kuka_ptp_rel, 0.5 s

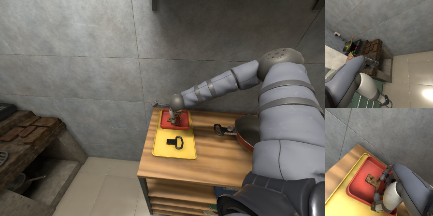R joints -57 131 36 116 56 -63 111, 533 -314 51, 0 0 -100, 83 -56 0, 24, tips 16 20 107, 17 74 108, 6 43 74, -10 40 66, -22 40 59. L joints -5 70 55 125 84 -107 19, 352 447 257, 0 0 -100, -100 0 0, 96, tips 15 12 123, 21 -106 124, 4 -106 125, -13 -107 122, -28 -104 102. Torso joints 666. Base. Head -27 39. Camera 126 -39 529, 69 -35 -63, -45 -89 0

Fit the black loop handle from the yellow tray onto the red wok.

R: PTP_REL {A1 -0.99, A2 1.53, A3 0.41, A4 18.53, A5 -6.29, A6 -10.67, A7 16.65}
R: GRIP(23.6)
